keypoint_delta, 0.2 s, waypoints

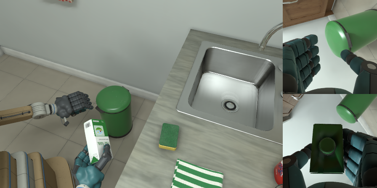R -196 921 435, 16 24 96, -78 63 -3, 55, tips 0 -47 180, 43 34 183, 14 34 183, -14 34 183, -43 34 183. L -350 1054 801, 73 48 48, -51 86 -7, 55, tips 0 42 180, 43 -39 183, 14 -39 183, -14 -39 183, -43 -39 183. Camera 1550, 0 76 65, 100 0 0

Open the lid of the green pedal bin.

R499521500489510500512492501t500510499i500495499m500495499r500495499l500495499 L499521499498505500503497501t500501500i500500500m500500500r500500500l500500500
